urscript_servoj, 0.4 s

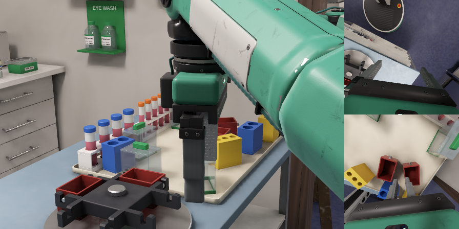R joints 71 88 -71 114 -91 91 8, 448 -509 988, 0 0 -100, 30 -95 0, 21. L joints 106 74 -80 133 -69 105 -119, 379 327 1133, 0 0 -100, 0 100 0, 110. Torso joints 639. Base. Camera 306 843 1354, 20 -94 -28, -98 -20 -2
servoj([1.2443, 1.5363, -1.2393, 1.9830, -1.5798, 1.5827, 0.1419]) # right
rq_move(207) # right
servoj([1.8560, 1.2995, -1.4012, 2.3164, -1.2038, 1.8384, -2.0683]) # left
rq_move(0) # left
set_torso([0.639])
set_base([0.000, 0.000, 0.0000])

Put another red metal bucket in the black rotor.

servoj([1.2030, 1.5814, -1.2650, 1.9728, -1.5962, 1.5182, 0.1336]) # right
set_base([0.000, 0.000, -0.0001])
